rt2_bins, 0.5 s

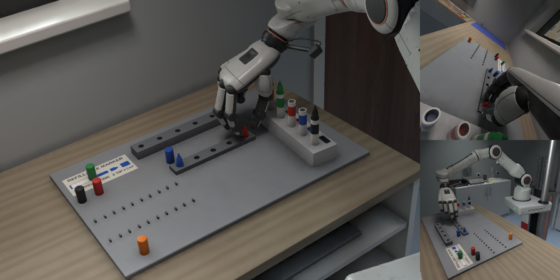R 690 174 55, -1 8 -100, -8 99 8, 23, tips 22 44 176, 34 88 178, 9 88 178, -14 57 94, -30 55 85. Base. Camera -476 557 858, 80 -20 -56, -30 -95 -9

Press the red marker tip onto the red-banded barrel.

0 128 128 123 128 128 128 248 128 134 128 128 120 128 128 122 128 128 128 128 128 128 128 128 128 128
